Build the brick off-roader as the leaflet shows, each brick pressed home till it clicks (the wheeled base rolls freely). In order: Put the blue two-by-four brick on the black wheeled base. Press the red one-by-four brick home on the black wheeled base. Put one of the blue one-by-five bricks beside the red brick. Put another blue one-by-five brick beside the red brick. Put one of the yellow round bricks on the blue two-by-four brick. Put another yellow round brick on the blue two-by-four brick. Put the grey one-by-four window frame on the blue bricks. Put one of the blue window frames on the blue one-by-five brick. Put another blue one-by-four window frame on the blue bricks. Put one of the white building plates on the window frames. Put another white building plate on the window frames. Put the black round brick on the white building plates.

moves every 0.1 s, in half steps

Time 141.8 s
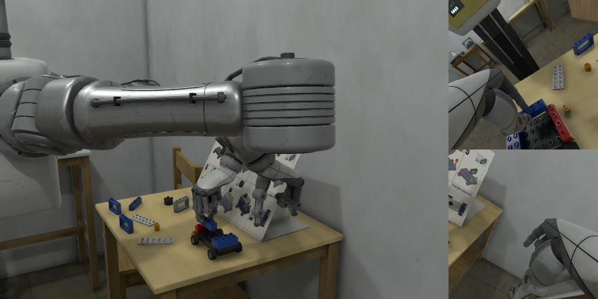C514 R526593466496600508589500546056t511502634i516600636m507547580r489543571e513518367 L487620521497600499584503555002t516463633i518438635m507452568r489453560e438544569

L500514491t505460479
L498504499498502499500t505460479
L497498501t505460479
Lt505460479
Lt505460479
L497500501495500497500t505460479
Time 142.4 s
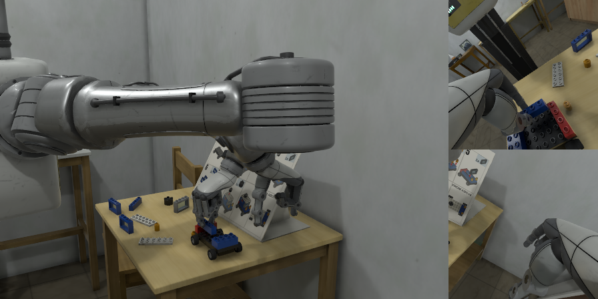C514 R526593466496600508589500546056t511502634i516600636m507547580r489543571e513518367 L487621520497600498585504553002t516463633i518438635m507452568r489453560e439545567

L497504501489500494500t505460479
L496508500t505460479
L496510500496500498500t505460479
L496508500t505460479
L496504503t505460479
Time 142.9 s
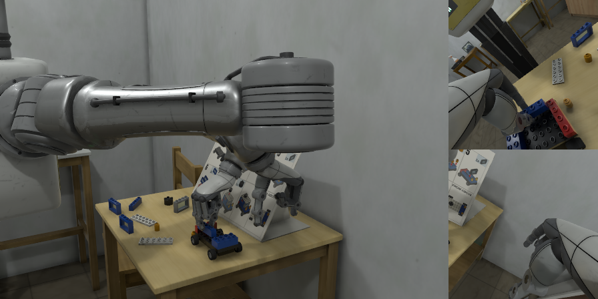C514 R526593466496600508589500546056t511502634i516600636m507547580r489543571e513518366 L487623520499600493585504553002t516463633i518438635m507452568r489453560e437548569

L496500503504500502500t505460479
L497500501507500504500t505460479
L498502499509500505500t505460479
L498506499507500504500t505460479
L497510501t505460479
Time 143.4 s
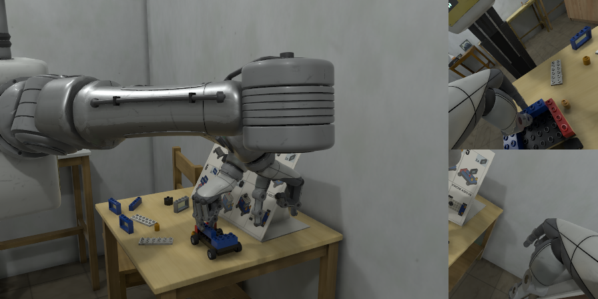C514 R526593466496600508589500546056t511502634i516600636m507547580r489543571e513518367 L487624520496600498585504553002t516463633i518438635m507452568r489453560e439548567

L496512500502500501500t505460479
L497510501t505460479
L497506501t505460479
L497504501t505460479
Lt505460479
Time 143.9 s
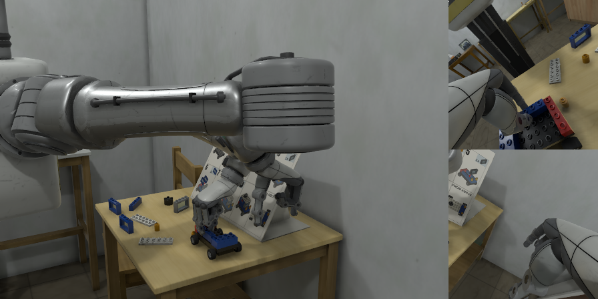C514 R526593466496600508589500546056t511502634i516600636m507547580r489543571e513518367 L487627520496600499585504553002t516463633i518438635m507452568r489453560e439549566

L496500500t505460479
Lt505460480
L497500501t505460479
L499500502t505460479
Lt505460479
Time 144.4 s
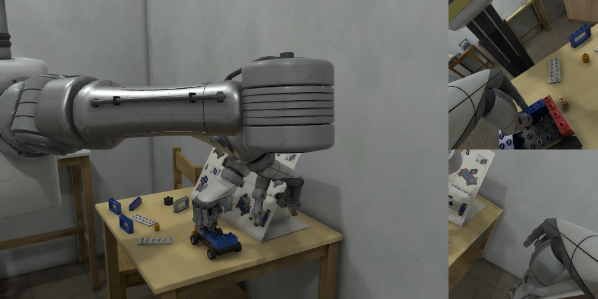C514 R526593466496600508589500546056t511502634i516600636m507547580r489543571e513518367 L487627520496600499585504553002t516463633i518438635m507452568r489453560e439549565

L497500501t505460480
Lt505461480
Lt505461480
Lt505460480
Lt505460480
L498502499t505460480
L498510499t505461480
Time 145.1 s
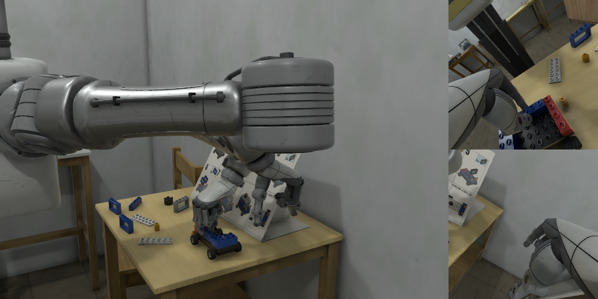C514 R526593466496600508589500546056t511502634i516600636m507547580r489543571e513518367 L487627520496600499585504553002t516463633i518438635m507452568r489453560e439549565

L496518500t505461480
L495524502t505461480
L496526500t505460480
L496528500t505460479
L496532500t505460479
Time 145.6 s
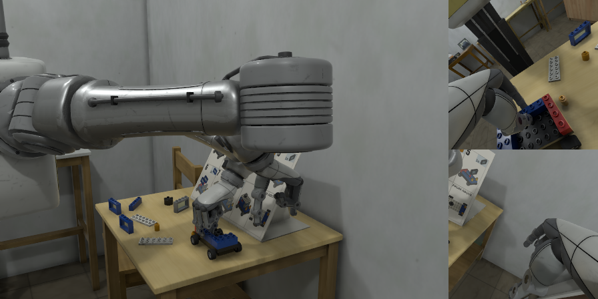C514 R526593466496600508589499546056t511502634i516600636m507547580r489543571e513518367 L487629520496600499585504553001t517462633i518438635m507452568r489453560e439551565

Lt505460479i508540476
L495528502t505461479
L495512502t505461480e505502494
L495498502499500502500t505461480
L496496500t505461480
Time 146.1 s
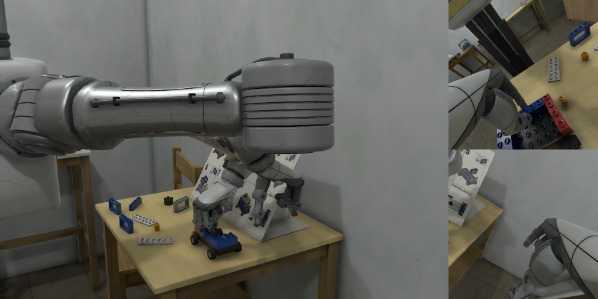C514 R526593466496600508589500546056t511502634i516600636m507547580r489543571e513518367 L487628521496600499585504553001t517462633i518437635m507452568r489453560e439550565

Lt505461480
Lt505461480
L496498500t505461479
L496498500t505461479
Lt505461479
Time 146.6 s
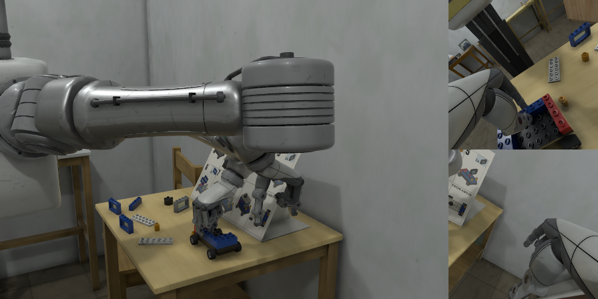C514 R526593466496600508589500546056t511502634i516600636m507547580r489543571e513518367 L487628520495600499585505553001t517462633i518437635m507452568r489453560e439550565

Lt505461479
Lt503470487i506533484
Lt501489497i502512496
L497496501t500501500i500499500
hold
Lt500500499
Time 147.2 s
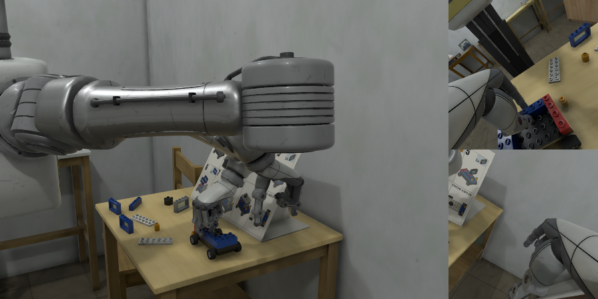C514 R526593466496600508589500546056t511502634i516600636m507547580r489543571e513518367 L487628520495600499585504553004t516464634i518435636m507452568r489453560e439549565

Lt500500499i500500499
L496494498t500502499i500498499
L496474500t499506500i499493500m500501503r500502503
L492456507500502500500t498510501i499489500m500500505r500503507
L470456536500510500500m500503506r500503507
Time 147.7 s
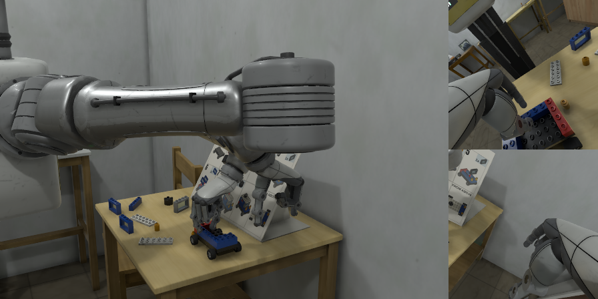C514 R526593466496600508589500546056t511502634i516600636m507547580r489543571e513518367 L487625520496600499585504553011t516468633i517430635m507452570r489454562e439547567

L445468566498518499500m499501507r500501506e462472555
L427480588498524499500m499500506r500500504e447474567
L420488596500526500500m500499505r500500503e438480567
L418496599500526500500e433486564
L419498598500526500500e431486559
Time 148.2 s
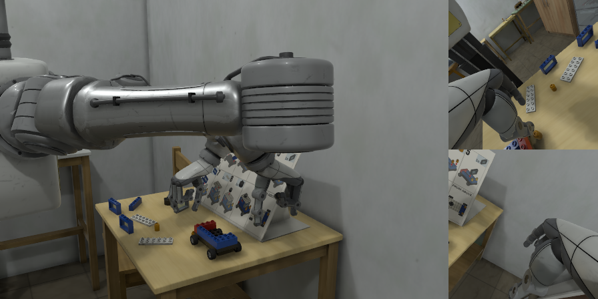C514 R526593466496600508589500546056t511502634i516600636m507547580r489543571e513518366 L469618542497600499594503534021t514475634i517423635m507453579r489456571e424540584

L418502597500526500500e426486556
L418502597500526500500e427486550
L418504599500526500500e421486547
L418508599500526500500e425488540
L418510597502526501500
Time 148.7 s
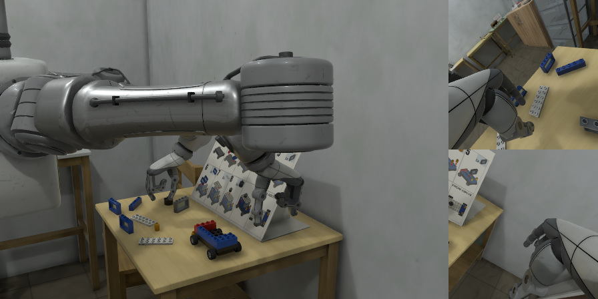C514 R526593466496600508589500546056t511502634i516600636m507547580r489543571e513518366 L449619568498600499599502512021t514475634i517423635m507453580r489456571e403536598

L418510597503526499500
L419514598501526498500
L420516596501526498500
L425520587501524498500
L435524577503522499500e440496511
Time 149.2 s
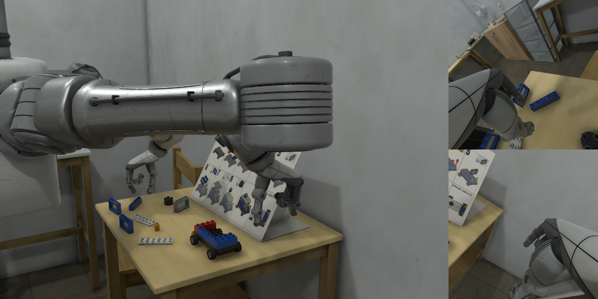C514 R526593466496600508589500546056t511502634i516600636m507547580r489543571e513518366 L429623592500600499599500489021t514475634i517423635m507453580r489456571e380534605

L453528555502516501500e463502506
L471526534502512501500e483504502
L485518515e493508501
L495504504
hold
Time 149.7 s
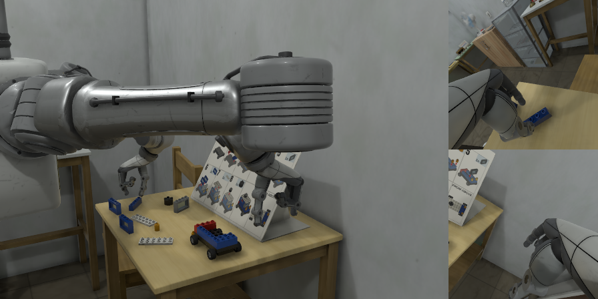C514 R526593466496600508589500546056t511502634i516600636m507547580r489543571e513518366 L422628601500600500598500480021t514475634i517423635m507453580r489456571e374534606

L498498499
hold
hold
hold
L501498498
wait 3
L503510495t501497500i500502500
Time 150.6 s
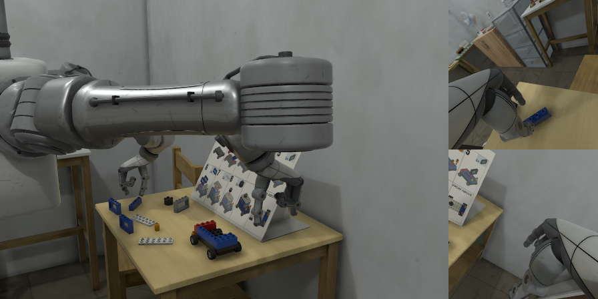C514 R526593466496600508589500546056t511502634i516600636m507547580r489543571e513518366 L423629601500600500598500480021t514475634i517423635m507453580r489456571e375534606

L507522490t501496500i500503500
L506528492t501496500
L502528496t501497500i500503500
L498522499t500497500i499503500
L498514499
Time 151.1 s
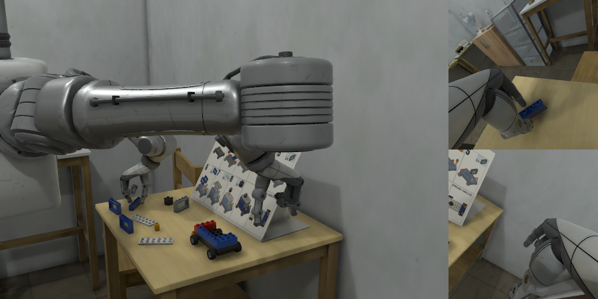C514 R526593466496600508589500546056t511502634i516600636m507547580r489543571e513518366 L424635600499600500598501480013t515470634i516427635m507453580r489456571e377539605

Lt501497500i500503500
L498500499i500504500
Lt500497500
Li500504500
Lt500497500i500504500
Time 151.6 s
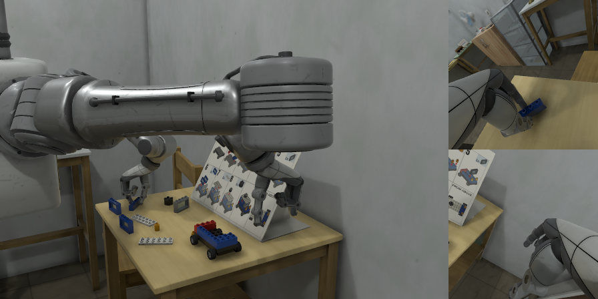C514 R526593466496600508589500546056t511502634i516600636m507547580r489543571e513518366 L424636599500600500598501480007t516466634i516432635m507453580r489456571e377539605

L498494499t500497500i500504500
L504478493501498498500i500504500
L513458484500492500500t500497500i500504500
L536450462500486500500t500494498i501507498
L558454440499480502500t502477491i504522490m500500497r500500498
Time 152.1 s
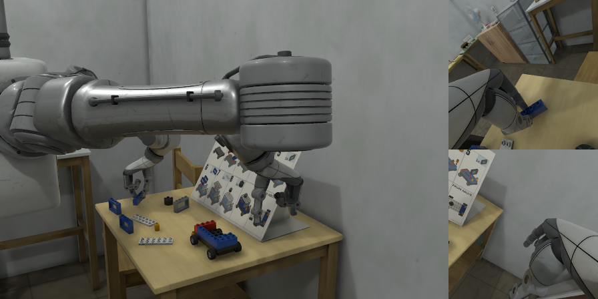C514 R526593466496600508589500546056t511502634i516600636m507547580r489543571e513518366 L429628594500600500599500487003t516464634i517436635m507453580r489456571e379536605

L576460425499478502500t504463482i507535481r500500497e582494482
L584466418499476502500t505460479i508538478m500500496r500500497
L587472412499474502500t505460479m500500497r500500497
L587478412497474501500t505461479i508538478m500500497r500500497
L586482414498474499500t505461479m500500497r500500497
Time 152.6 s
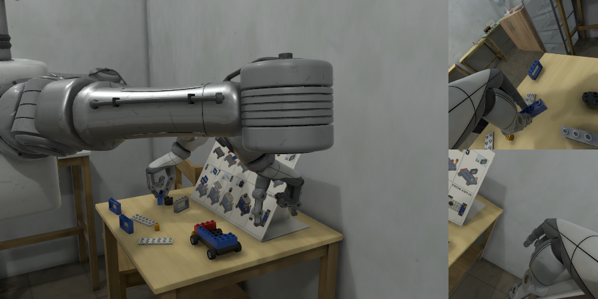C514 R526593466496600508589500546056t511502634i516600636m507547580r489543571e513518366 L451620572498600500600502509000t517461633i517437635m507453574r489456566e401537598

L587484412498474499500t505461479m500500497r500499497e588510453
L587486412500474500500t505462479i508539477m500500497r500499497e586508448
L587488412500476500500t505462479m500500497r500499497e588514440
L587492412498476499500t505462480m500500497e580516438
L587492412498474499500t505462480m500499497r500499498e582514430
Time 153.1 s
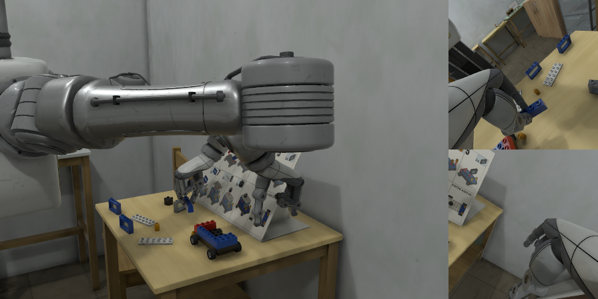C514 R526593466496600508589500546056t511502634i516600636m507547580r489543571e513518366 L475617549497600499595503532000t517461633i517436635m507453570r489455561e423539584

L584496413500474500500t505462480e575516426
L585498416500476500500t505462480r500499499e572518418
L577504423498478499500t505462480e565518419
L564508434499480497500t505462480
L544516455501486498500t505462480
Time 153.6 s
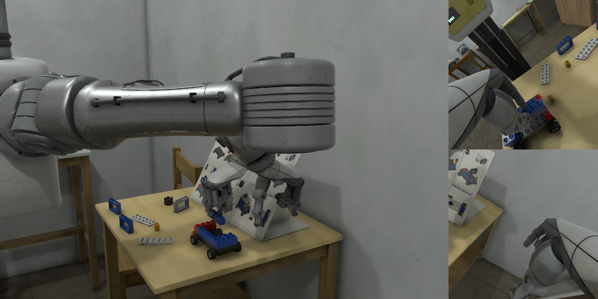C514 R526593466496600508589500546056t511502634i516600636m507547580r489543571e513518367 L495618529496600498586504550001t517461633i517437635m507452568r489454560e441543565

L525518475501490498500t505462480
L509514491t505462480
Lt505462480
Lt505462480
Lt505462480
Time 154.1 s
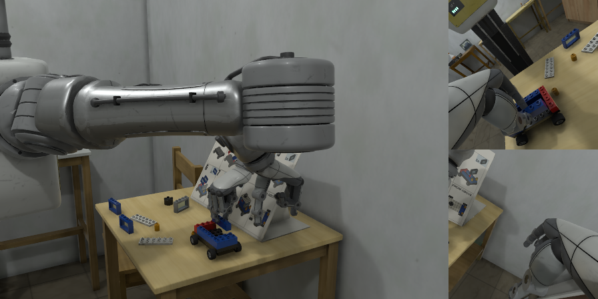C514 R526593466496600508589500546056t511502634i516600636m507547580r489543571e513518367 L497621527497600499585504553001t517461633i517437635m507452568r489454560e444546560

Lt505462480
Lt505462480
Lt505462480
L495498502t505462480
Lt505462480
Lt505462480
Lt505462480
Lt505462480
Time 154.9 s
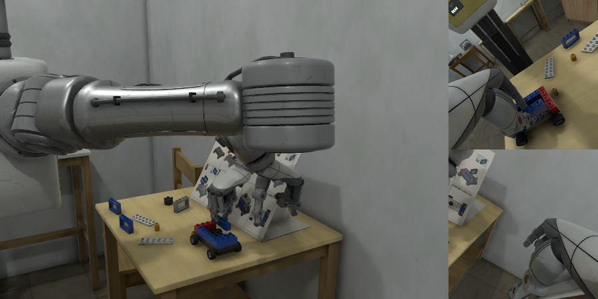C514 R526593466496600508589500546056t511502634i516600636m507547580r489543571e513518367 L497621527497600498585504553001t517461633i517437635m507452568r489454560e443546560

L497498501494500499500t505462480
L496502503488500498500t505462480
L496506503486500497500t505462480
L497508501t505462480
L497508501t505462480
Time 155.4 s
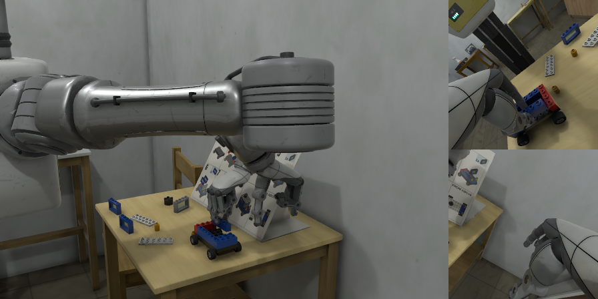C514 R526593466496600508589500546056t511502634i516600636m507547580r489543571e513518367 L497623527498600491585507552001t517461633i517437635m507452568r489454560e442548562

L496506503t505462480
L496502503502500501500t505462480
L495500502505500503500t505462480
L496500500507500504500t505462480
L498502499509500505500t505462480
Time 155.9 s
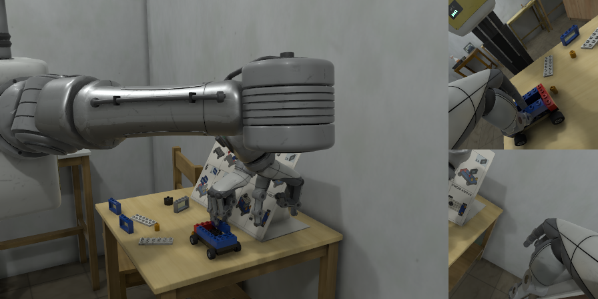C514 R526593466496600508589500546056t511502634i516600636m507547580r489543571e513518367 L497624528496600494585507553001t517461633i517437635m507452568r489454560e443548560

L498506499507500504500t505462480
L496510498t505462480
L495512502t505462480
L496508503t505462480
L497504501t505462480
